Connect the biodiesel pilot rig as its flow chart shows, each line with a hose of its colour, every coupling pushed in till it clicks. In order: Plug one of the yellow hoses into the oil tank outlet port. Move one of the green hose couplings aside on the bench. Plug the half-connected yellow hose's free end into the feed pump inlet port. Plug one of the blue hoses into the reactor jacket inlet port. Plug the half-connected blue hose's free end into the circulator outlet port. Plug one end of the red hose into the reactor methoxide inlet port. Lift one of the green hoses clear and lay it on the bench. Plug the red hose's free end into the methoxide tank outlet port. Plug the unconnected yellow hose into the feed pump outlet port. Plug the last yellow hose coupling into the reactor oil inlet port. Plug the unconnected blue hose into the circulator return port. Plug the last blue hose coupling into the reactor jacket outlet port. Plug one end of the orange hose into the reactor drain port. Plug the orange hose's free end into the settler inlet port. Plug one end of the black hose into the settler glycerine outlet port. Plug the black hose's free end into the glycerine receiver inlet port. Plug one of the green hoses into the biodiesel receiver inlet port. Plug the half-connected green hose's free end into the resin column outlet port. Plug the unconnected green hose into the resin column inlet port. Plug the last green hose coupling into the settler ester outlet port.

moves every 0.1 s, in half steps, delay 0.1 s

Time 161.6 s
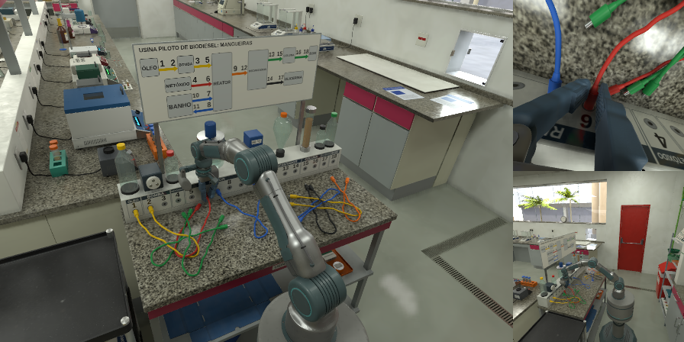C533 R454729534499600502412500453015e506634460

hold
R501496503502498501511
R502496501
R500496500
R499496497
hold
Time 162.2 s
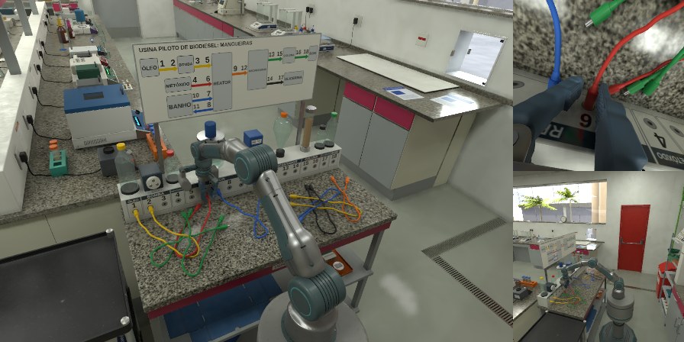C533 R454729534499600503412500453026e506634460

hold
hold
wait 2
R505480491499500502528
R504462484
R493452476502502505500
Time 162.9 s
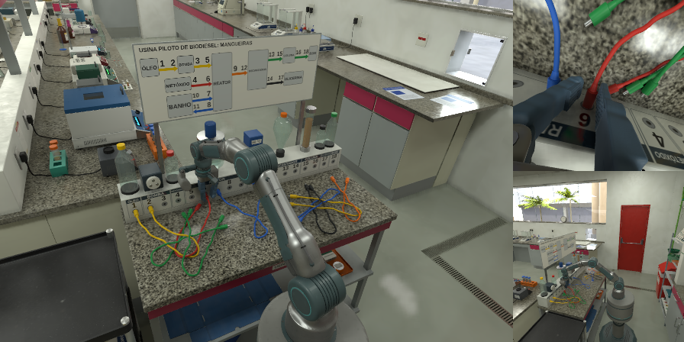C533 R453728534499600503412500452026e507633459

R478460470501502510500
R463476468502504513500
R456490472501504514500
R460500477500502513500
R474500484500502509500
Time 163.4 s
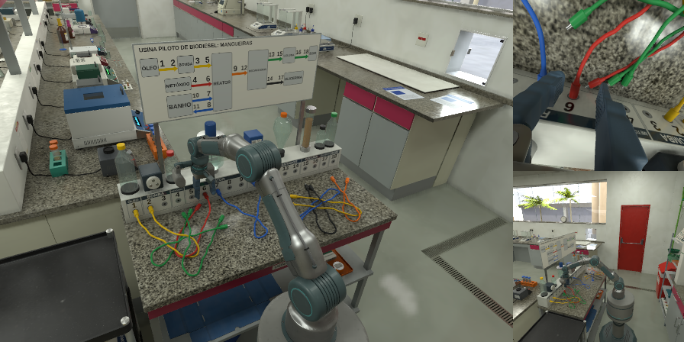C533 R446720527490599504411493455054e508627453

R489500492
R497498496501500503500
hold
hold
hold
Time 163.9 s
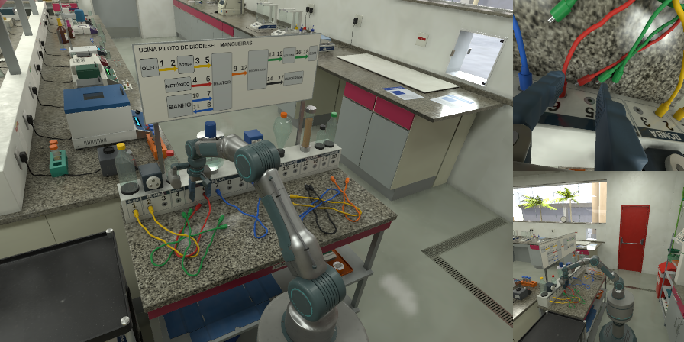C533 R443721525486599504411490455054e507626452

R506492485499512502472
R508488466496526503500
R512480442496542505500
R515476426496554505500
R516474421496558505500
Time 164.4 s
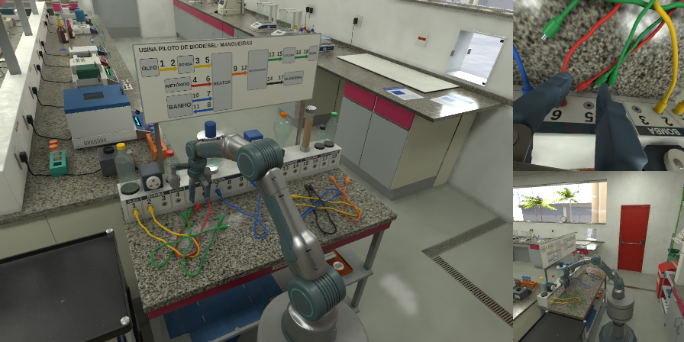C533 R444719519485599505405487471033e510622447

R517476426495554505500
R514482437495546506500
R512484448496538504500
R509486461498528504500
R506490475498520502500
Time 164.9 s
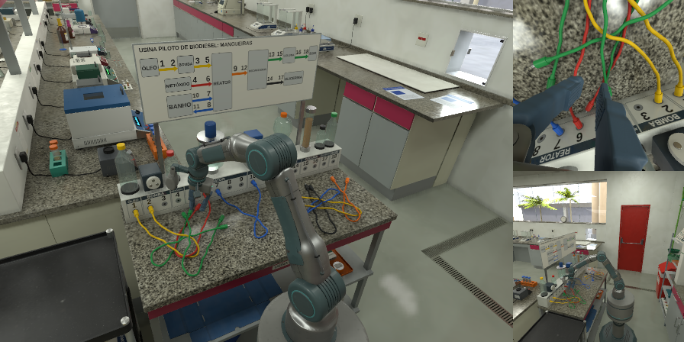C533 R447715502484598509403483516026e516611433

R506494487
hold
hold
hold
B500496500
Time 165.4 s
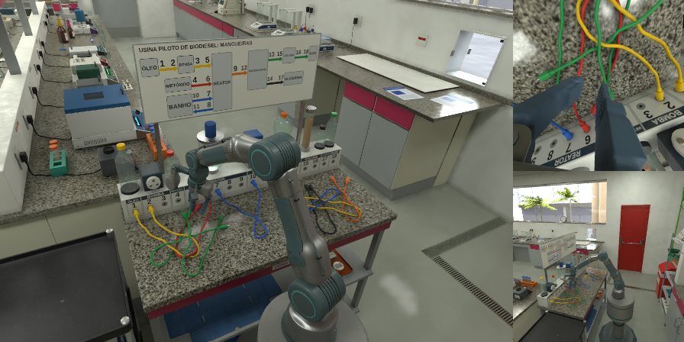C533 R448714498484598510405482524026e518609431

B501485501
B503469501
B504454500
B505445500
B505444501
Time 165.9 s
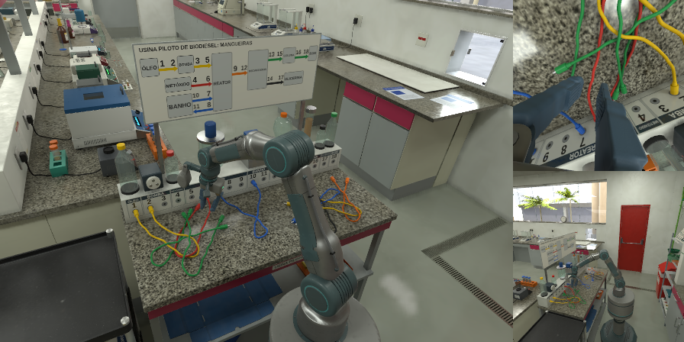C533 R461714504484598510405482524026e528609435

B505450501
B504460500
R497498497 B502476500
hold
hold
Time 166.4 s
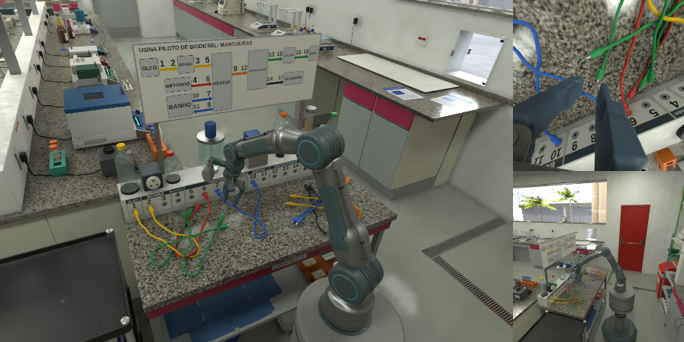C533 R479713513483598509405482524026e548609445

hold
hold
hold
hold
hold
R494514499
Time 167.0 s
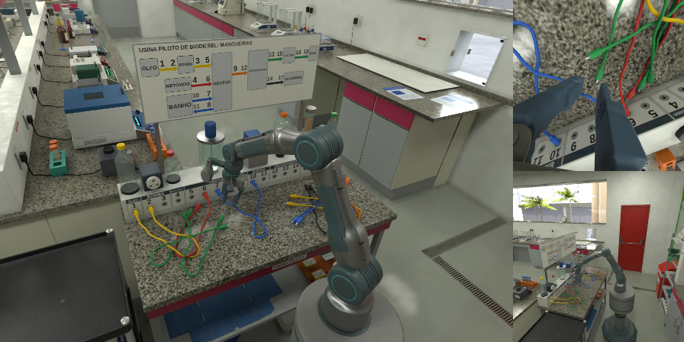C533 R478714512484598509405482524026e548609445

R485532499
R475550500
R473558498
R473560498
R477556497
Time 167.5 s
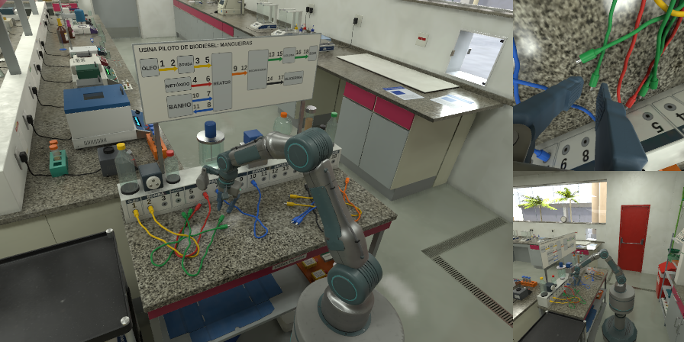C533 R473725512484598509405482524026e543613449

R483548498
R489544498502502501500
R496538499
R500530500
R504522499
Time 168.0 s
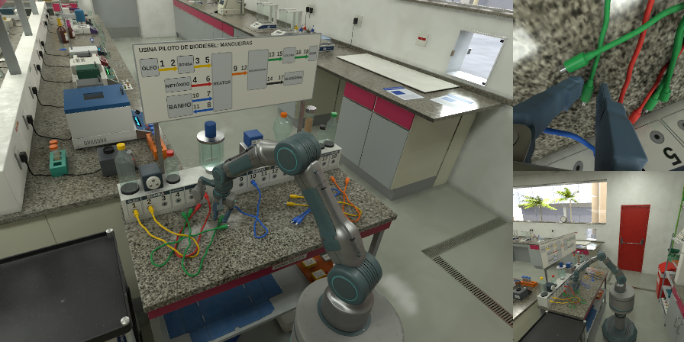C533 R468737512484598510405482525026e536619453

R504516499
hold
R502502500
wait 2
R502500500500500500474
hold
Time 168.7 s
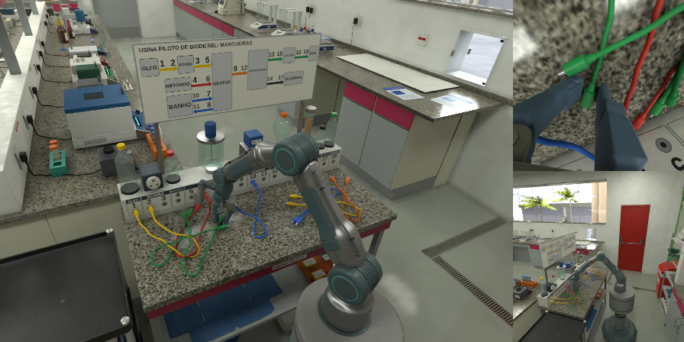C533 R469740512484598510405482525026e535620454

hold
hold
hold
hold
hold
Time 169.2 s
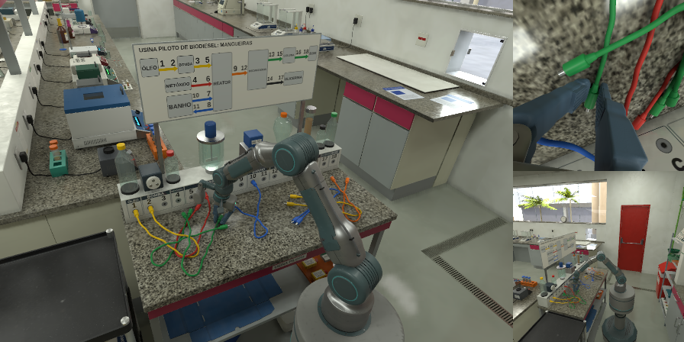C533 R469740512484598510405482525015e535620454

hold
R502480500
R502456500
R501434498
R505428495500498500500
R509426494502498500500
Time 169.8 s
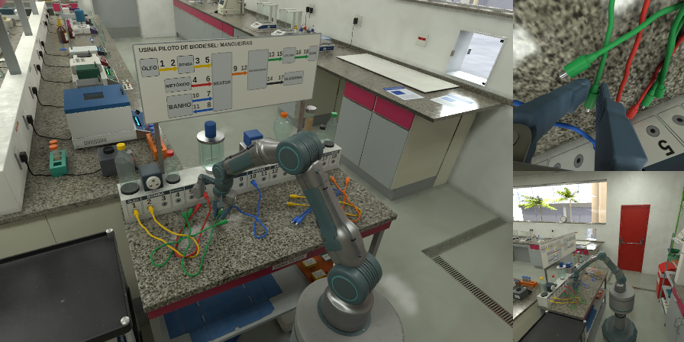C533 R469732512484598510405482525015e537618452

R512428491505496497500
R515428486507494496500
R520428481509492494500
R528418476513490493500
R535406469517488493500
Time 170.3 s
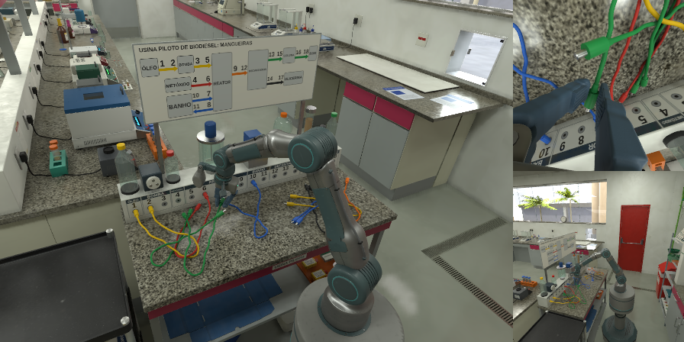C533 R472713509486598516403484518015e545610443

R540390463521486492500
R543382461523484491500
R544376460523484491500
R539376462523482492500
R530372464526480493500
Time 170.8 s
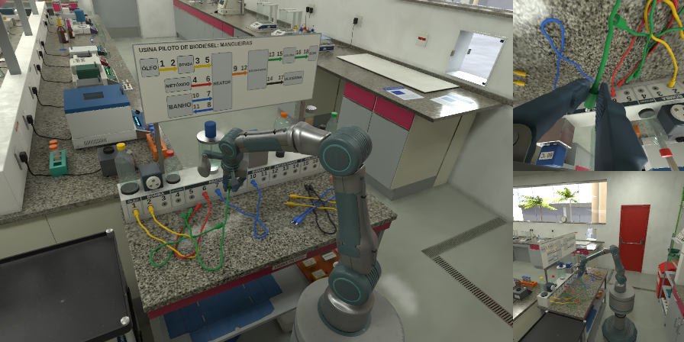C533 R482685500489594533401488502015e561600426

R521370468526480493500
R509366470526480497500
R495364476526478500500
R482366480526478501500
R472366484528478502500
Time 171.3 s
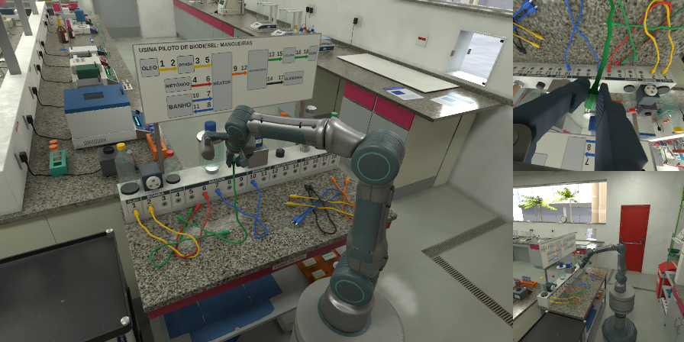C533 R485651492484584552402493481015e577597413

R464368487528476503500
R460368488527476506500
R457368490525476507500
R457368490525476508500
R455368489526476510500
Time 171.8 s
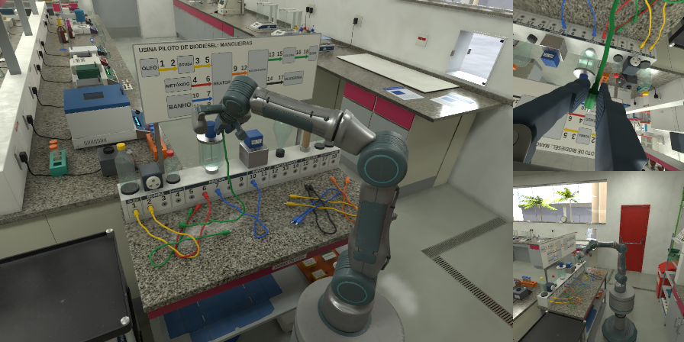C533 R475618489469569565408497460015e579596411

R455368489526476511500
R454366488525474513500
R456368489524474514500
R460380489522476514500
R465392490520480514500
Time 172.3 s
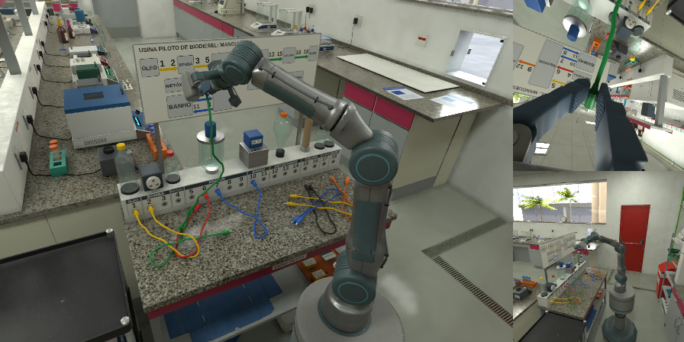C533 R463584486449551569420499441015e574597413

R472410491516484512500
R478426492512486510500
R484446494509490508500
R490462496507492507500
R496478496
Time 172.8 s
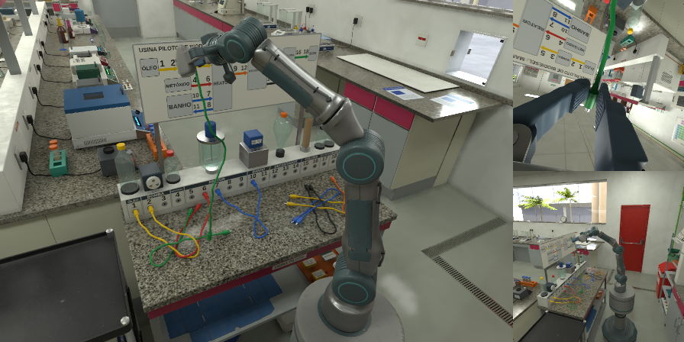C533 R456566485437539567427500431015e567598415

hold
hold
hold
hold
hold
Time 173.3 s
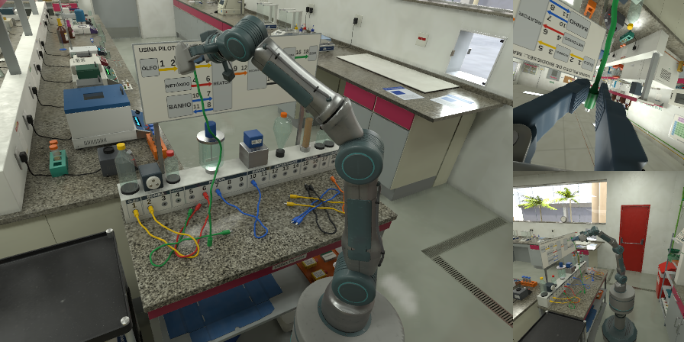C533 R455564485435538566428500430015e567598415

R507498499
hold
hold
hold
hold
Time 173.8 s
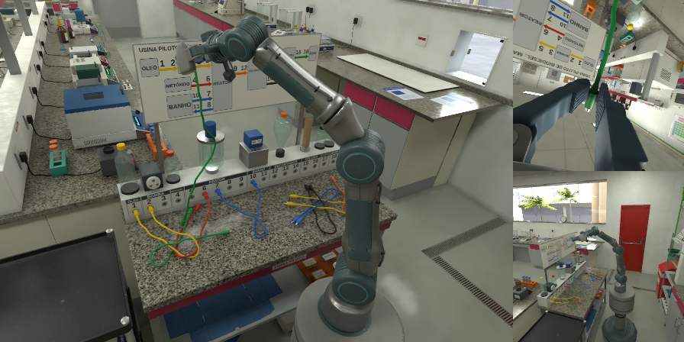C533 R456564485435538566428500430015e567598415

hold
hold
hold
hold
hold
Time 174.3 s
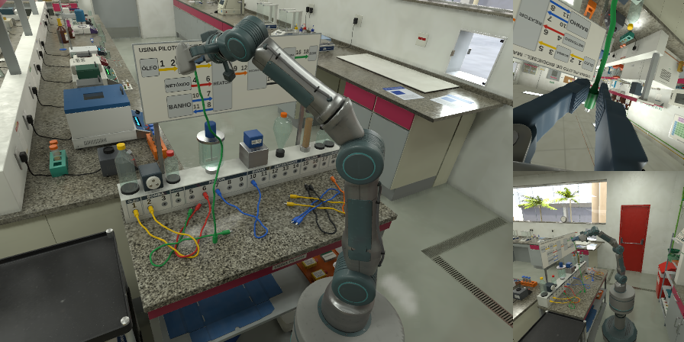C533 R456564485435538566428500430015e567598415

hold
hold
hold
hold
hold
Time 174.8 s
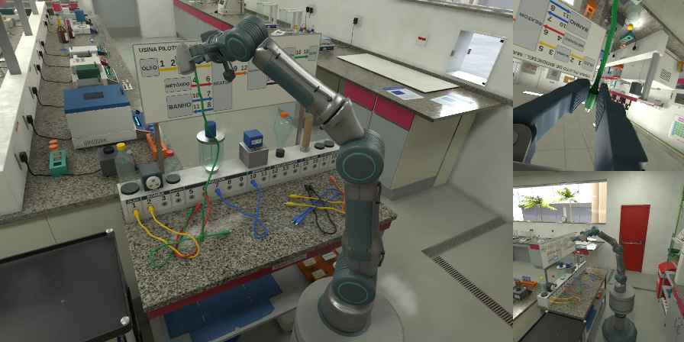C533 R456564485435538566428500430015e567598415

hold
hold
hold
hold
hold
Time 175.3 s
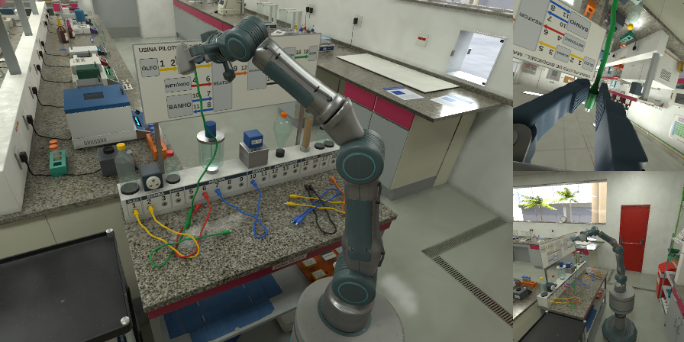C533 R456564485435538566428500430015e567598415

hold
hold
hold
hold
hold
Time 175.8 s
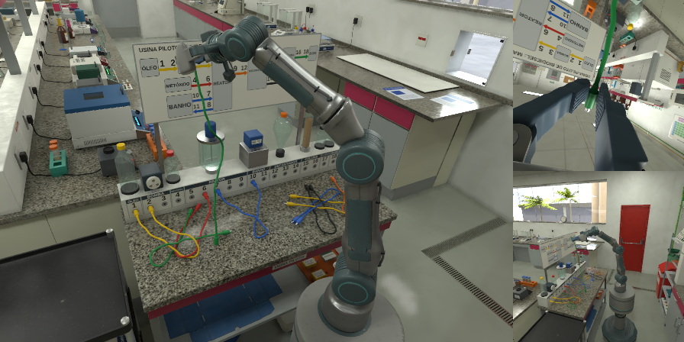C533 R456564485435538566428500430015e567598415

hold
hold
hold
hold
hold
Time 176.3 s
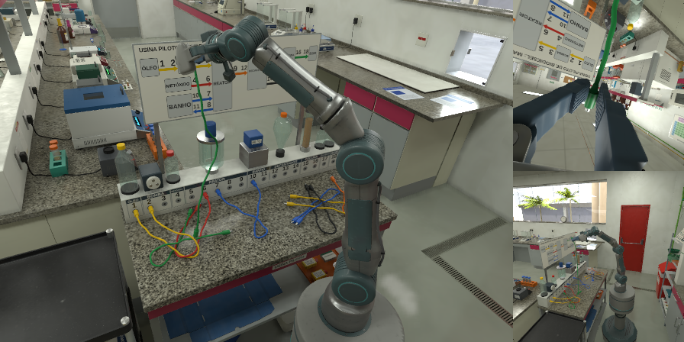C533 R456564485435538566428500430015e567598415

hold
hold
hold
hold
hold
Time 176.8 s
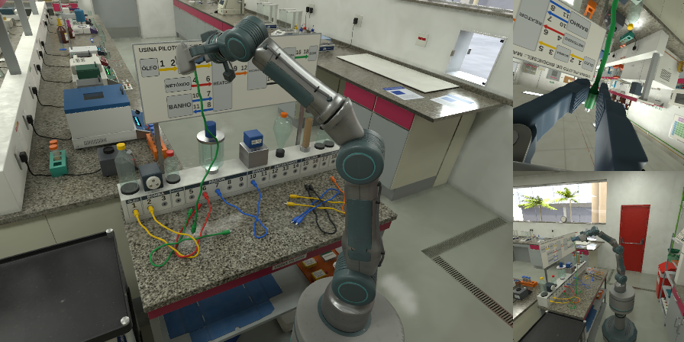C533 R456564485435538566428500430015e567598415

hold
hold
hold
hold
hold
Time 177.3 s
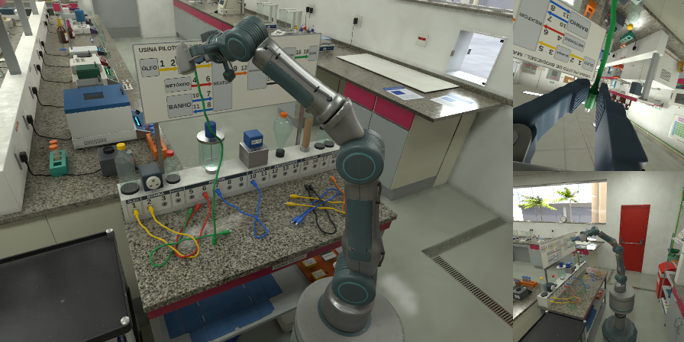C533 R456564485435538566428500430015e567598415

hold
hold
hold
hold
hold
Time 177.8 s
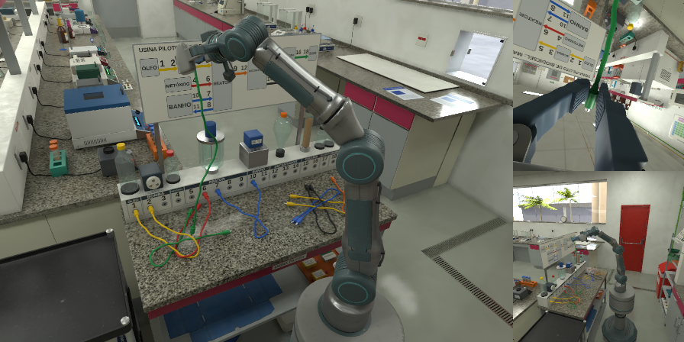C533 R456564485435538566428500430015e567598415

hold
hold
hold
hold
hold
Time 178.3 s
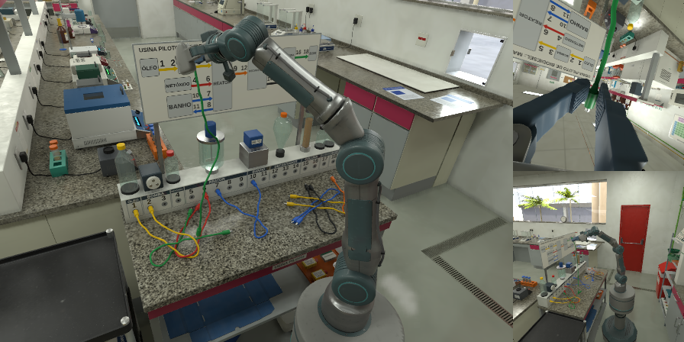C533 R456564485435538566428500430015e567598415

hold
hold
hold
hold
hold
